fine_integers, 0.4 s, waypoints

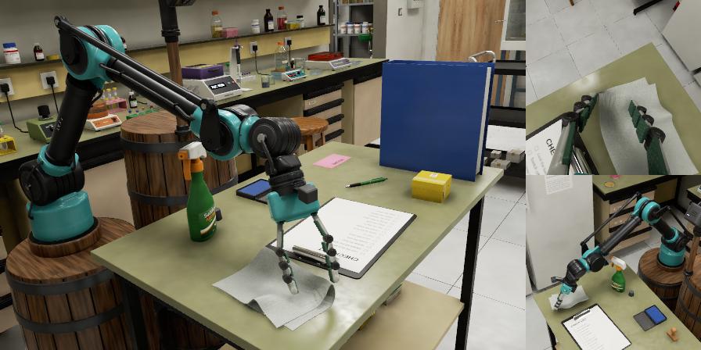R 148 807 45, 17 41 -90, 77 -62 -14, 61. Camera 696 1206 494, -69 -63 -35, -66 75 -6
14812,80740,4501,-25372,-11639,-4751,6139

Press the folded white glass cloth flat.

13780,77034,7044,-26689,-9953,-4055,10554
